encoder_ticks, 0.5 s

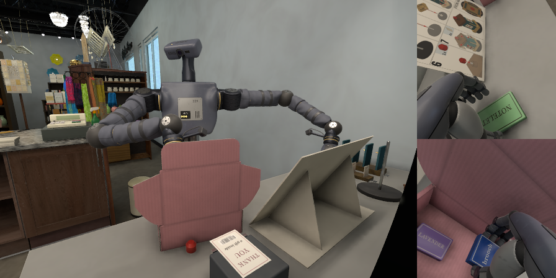R joints 64 27 -68 100 37 -81 57, 588 -59 973, 0 0 -100, 99 14 0, 47, tips 16 14 125, 21 76 125, 5 76 125, -12 76 121, -27 72 110. L joints 71 97 -99 79 141 -53 -88, 369 586 908, 0 0 -100, -72 70 0, 65, tips 15 -7 125, 21 -86 125, 4 -87 126, -13 -87 121, -28 -88 110. Torso joints 738. Base. Camera 1146 -72 1262, -96 15 -21, 16 99 0
2772,2358,1270,3183,2470,1126,2692,47,16,14,125,21,76,125,5,76,125,-12,76,121,-27,72,110,2853,3149,921,2944,3650,1440,1052,65,15,-7,125,21,-86,125,4,-87,126,-13,-87,121,-28,-88,110,738,0,0,2048

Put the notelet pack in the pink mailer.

2729,2357,1253,3161,2428,1171,2696,32,16,27,123,21,70,124,4,72,125,-12,74,121,-27,72,110,2849,3139,914,2932,3661,1443,1040,82,15,1,125,21,-95,125,4,-95,126,-13,-96,121,-28,-96,107,738,0,0,2048
